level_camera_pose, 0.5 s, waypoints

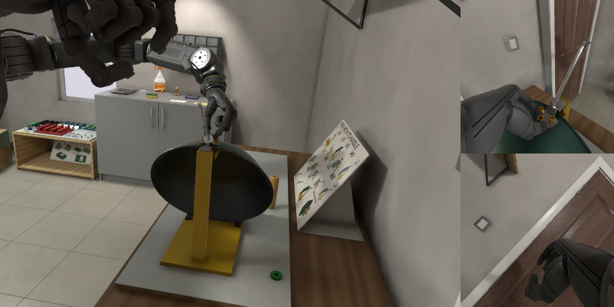R -61 29 265, 63 77 -10, 76 -64 -11, 11, tips 14 23 91, 14 56 92, 5 36 62, -8 34 55, -17 33 50. L -24 222 759, -28 85 -45, -85 0 52, 3, tips 12 -28 104, 13 -50 105, 6 -37 57, -9 -34 50, -18 -34 46. Base. Camera 538, 3 33 94, 100 -8 0
R485507316563577490576436489011t500500500i500500500m500500500r500500500l500500500 L494556440472585455415500552003t500500500i500500500m500500500r500500500l500500500 B500500500

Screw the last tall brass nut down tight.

Ri501499500l500500499 L493555440502585447400499494004i500498500m500500502r500500501l500500501
